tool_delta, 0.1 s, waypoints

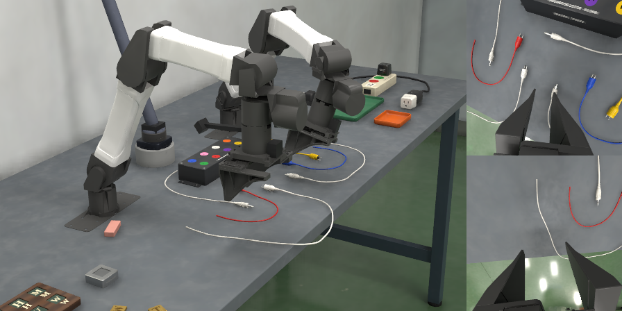R -8 633 1411, -1 100 -1, 46 2 89, 75. L 116 676 1714, -33 94 -10, 37 23 90, 32. Camera 751, -1 37 93, 100 2 0

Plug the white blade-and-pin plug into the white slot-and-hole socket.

L507463520504505499500
